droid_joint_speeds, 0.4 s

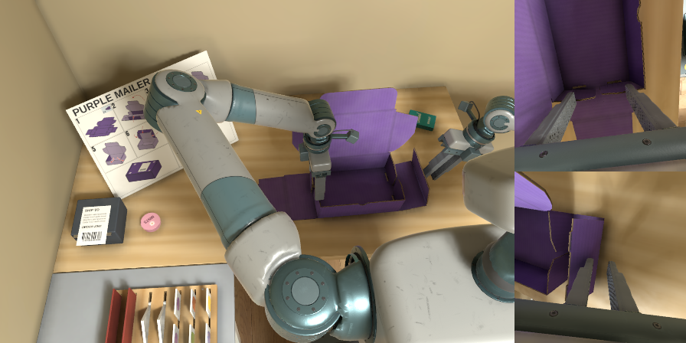R joints 72 56 -92 114 -94 60 -125, 519 -212 64, 0 37 -93, 0 -93 -37, 25. L joints 96 30 -120 115 86 -60 -6, 512 117 85, -3 -7 -100, -100 -1 3, 86. Torso joints 754. Base. Camera -111 297 1081, 56 -2 -83, -8 -100 -3

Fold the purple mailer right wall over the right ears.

[0.10, -0.38, -0.02, 0.08, -0.17, 0.09, 0.52, 0.68, 0.00, 0.00, 0.00, 0.00, 0.00, 0.00, 0.00, 0.32, -0.002, 0.000, 0.000, 0.000]
